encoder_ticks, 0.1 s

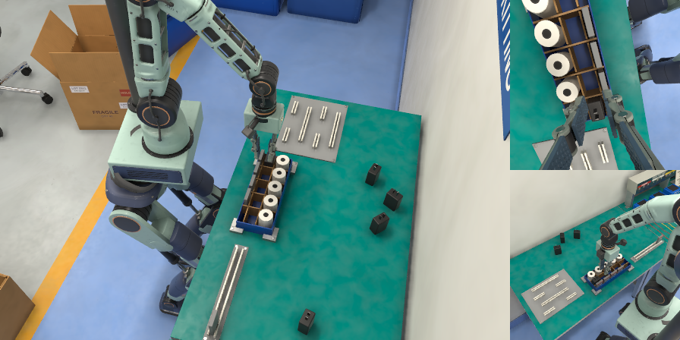R joints -2 -1 -5 141 1 40 96, 310 -8 927, 1 1 -100, -99 15 0, 26. Torso joints 317. Base. Camera 387 -913 2000, -7 61 -79, 99 11 0
2022,2035,1994,3651,2061,2503,3135,26,317,0,0,2048

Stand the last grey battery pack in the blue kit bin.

2084,2038,1933,3656,2048,2497,3022,26,317,0,0,2048
